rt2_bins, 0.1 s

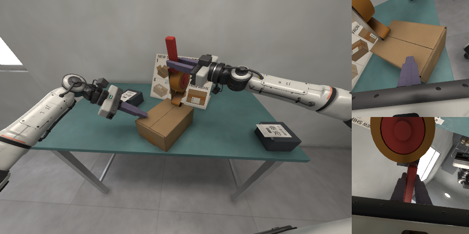R 644 -115 1145, 72 69 5, -66 71 -25, 22. L 584 30 942, 2 -76 -65, -96 17 -23, 0. Base. Camera 151 -19 1285, 74 -17 -65, -22 -97 0

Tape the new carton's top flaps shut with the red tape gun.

0 118 139 126 121 122 128 255 128 128 128 128 128 128 255 128 128 128
